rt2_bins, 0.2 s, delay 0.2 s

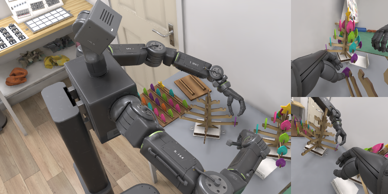R 445 -300 142, -9 29 -95, 78 61 11, 14, tips 12 28 104, 18 55 105, 4 55 105, -10 61 102, -23 63 92. L 562 -145 111, -43 -52 -74, -75 66 -3, 14, tips 11 -28 104, 18 -54 105, 4 -55 105, -10 -61 102, -23 -63 92. Base. Camera -123 -820 1139, 27 68 -69, 87 -48 -13

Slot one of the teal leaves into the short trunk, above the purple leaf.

0 128 128 128 128 128 128 209 128 128 128 128 128 128 128 128 128 128 128 128 128 128 128 131 162 141 128 128 134 210 128 128 128 128 128 128 128 128 128 128 128 128 128 128 128 128 128 128
